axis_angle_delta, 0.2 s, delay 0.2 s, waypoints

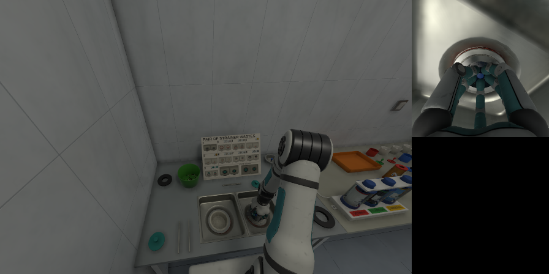R 402 -184 785, 0 0 -100, 88 -48 0, 18, tips 0 -17 147, 16 -5 146, 10 14 146, -10 14 146, -16 -5 147. Base. Camera 29 174 1649, 82 -10 -57, -13 -99 0

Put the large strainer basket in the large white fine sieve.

position: 0.0 0.0 1.1; rotation: 0.76 0.64 0.08 0.3; gripper: 1.8; thumb: 0.0 0.0 -0.1; index: 0.0 0.0 0.0; middle: 0.0 0.0 0.0; ring: 0.0 0.0 0.0; little: 0.1 0.0 0.0
base: 0.0 -0.1 0.0
